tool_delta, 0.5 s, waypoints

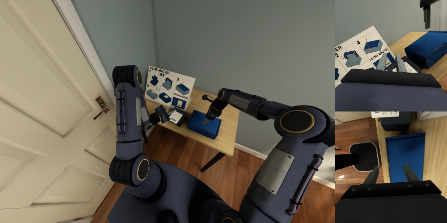R 252 615 420, -23 97 1, 46 10 88, 70. L 38 604 502, 77 14 63, 50 49 -71, 25. Base. Camera 783, 0 79 62, 100 0 0

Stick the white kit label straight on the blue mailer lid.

R500500500 L465492459488519537500
